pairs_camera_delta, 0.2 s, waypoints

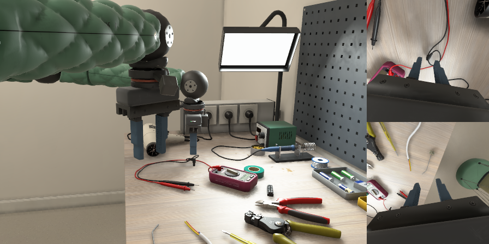R -63 52 592, -1 97 25, -75 16 -64, 41. L 32 87 1007, 0 97 25, 4 -25 97, 31. Camera 391, 0 -97 -25

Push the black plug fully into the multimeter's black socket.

R: position x=+0 y=+0 z=+0 rotation rx=+0.1 ry=+0.0 rz=-0.1 | L: position x=+0 y=+9 z=+2 rotation rx=-0.1 ry=-0.1 rz=+0.5
